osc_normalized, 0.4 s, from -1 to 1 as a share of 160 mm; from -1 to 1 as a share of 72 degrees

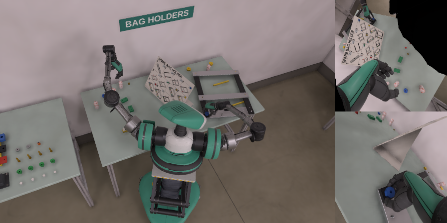R 492 -212 46, 0 0 -100, 57 82 0, 32, tips 14 24 124, 25 71 126, 6 72 126, -10 43 56, -22 42 51. L 477 516 357, -4 46 -89, -7 89 46, 44, tips 15 -17 125, 21 -76 125, 4 -76 125, -12 -77 122, -27 -79 109. Base. Camera -754 53 1652, 60 3 -80, 12 -99 6

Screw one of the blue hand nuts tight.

[0.005, -0.004, 0.000, -0.004, -0.001, 0.571, 0.09, 0.000, -0.016, -0.001, -0.003, 0.016, -0.002, 0.000, 0.015, -0.007, 0.002, -0.009, 0.046, 0.005, -0.010, 0.023, 0.000, 0.000, 0.000, 0.000, 0.000, 0.000, 0.08, 0.000, 0.000, 0.000, 0.000, 0.000, 0.000, 0.000, 0.000, 0.000, 0.000, 0.000, 0.000, 0.000, 0.000, 0.000, 0.000, 0.000, 0.000]
